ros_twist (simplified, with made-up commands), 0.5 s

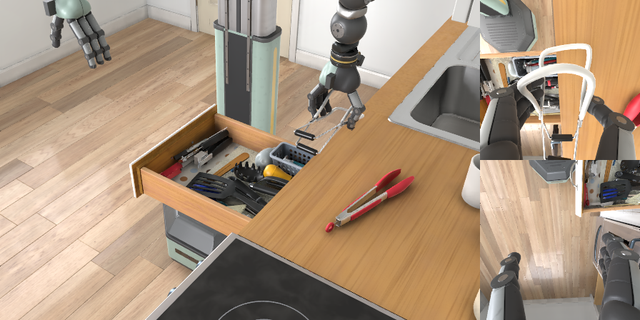R 600 11 394, 0 0 -100, 0 100 0, 126, tips 0 -75 145, 23 74 147, 0 74 147, -23 74 147. L 297 539 248, -3 -3 -100, 13 99 -3, 62, tips 0 46 145, 23 -34 146, 0 -34 146, -23 -40 147. Camera 1321 973 947, -65 -45 -61, -57 82 0

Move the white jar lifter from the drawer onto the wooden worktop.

right_twist: {linear: {x: 0.000, y: 0.000, z: 0.000}, angular: {x: 0.00, y: 0.00, z: 0.00}}
right_gripper: {position: 0.126}
right_thumb: {thumb_x: 0.000, thumb_y: 0.000, thumb_z: 0.000}
right_index: {index_x: 0.000, index_y: 0.000, index_z: 0.000}
right_middle: {middle_x: 0.000, middle_y: 0.000, middle_z: 0.000}
right_ring: {ring_x: 0.000, ring_y: 0.000, ring_z: 0.000}
left_twist: {linear: {x: 0.009, y: 0.120, z: -0.045}, angular: {x: 0.00, y: -0.03, z: 0.04}}
left_gripper: {position: 0.047}
left_thumb: {thumb_x: 0.000, thumb_y: 0.000, thumb_z: 0.000}
left_index: {index_x: 0.000, index_y: 0.000, index_z: 0.000}
left_middle: {middle_x: 0.000, middle_y: 0.000, middle_z: 0.000}
left_ring: {ring_x: 0.000, ring_y: 0.000, ring_z: 0.000}
